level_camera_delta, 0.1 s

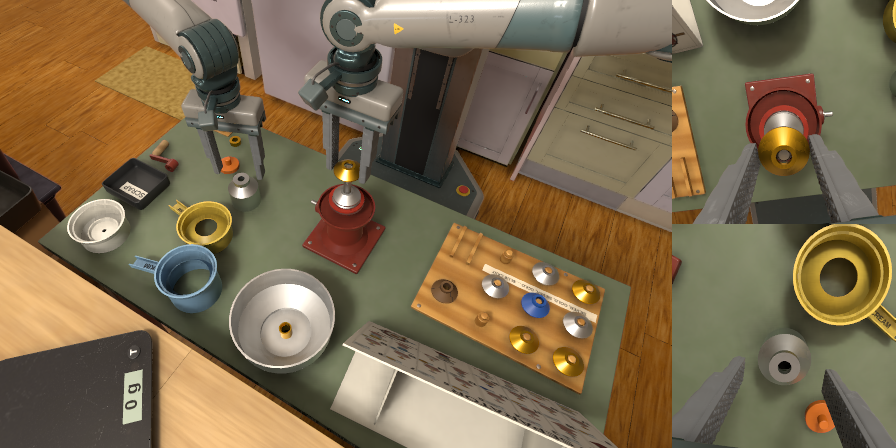R -184 624 577, 0 100 0, -99 0 17, 76. L 28 512 480, 0 100 0, -87 0 49, 50. Base. Camera 716, 1 82 58, 100 -2 0

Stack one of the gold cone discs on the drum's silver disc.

R500500500 L500522500500500500494 B500500500
